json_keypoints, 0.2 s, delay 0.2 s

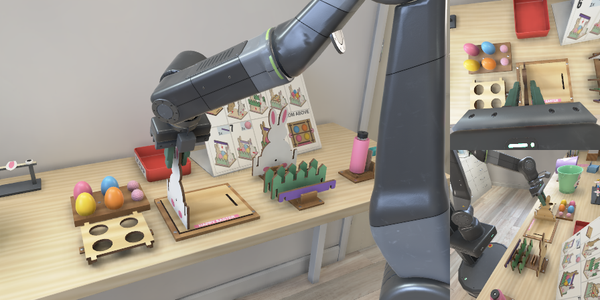R 534 205 929, 44 0 -90, 0 -100 0, 22. Base. Camera -161 417 1269, 83 -39 -40, -43 -90 1
{"arm": {"points": [481.0, 204.9, 1036.9, 533.7, 225.4, 929.1, 533.7, 183.7, 929.2]}, "base": [0.0, 0.0, 0.000]}

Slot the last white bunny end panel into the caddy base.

{"arm": {"points": [461.0, 204.8, 1076.2, 513.7, 225.3, 968.4, 513.7, 183.6, 968.5]}, "base": [0.0, -0.1, 0.000]}
